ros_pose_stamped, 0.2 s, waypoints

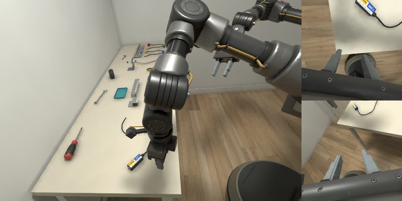R 404 141 214, -14 78 -61, 96 -6 -28, 48. L 319 606 129, 9 -5 -99, 49 -87 9, 50. Camera 49 812 606, 66 -48 -58, -65 -75 -13
right_pose: {position: {x: 0.4045, y: 0.1410, z: 0.2136}, orientation: {x: -0.694, y: -0.571, z: -0.215, w: 0.382}}
right_gripper: {position: 0.0480}
left_pose: {position: {x: 0.3187, y: 0.6064, z: 0.1290}, orientation: {x: 0.966, y: 0.253, z: 0.037, w: 0.035}}
left_gripper: {position: 0.0500}

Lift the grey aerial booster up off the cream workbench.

right_pose: {position: {x: 0.4147, y: 0.1748, z: 0.1980}, orientation: {x: -0.753, y: -0.425, z: -0.188, w: 0.465}}
right_gripper: {position: 0.0450}
left_pose: {position: {x: 0.3468, y: 0.6086, z: 0.1110}, orientation: {x: 0.999, y: 0.019, z: 0.037, w: 0.030}}
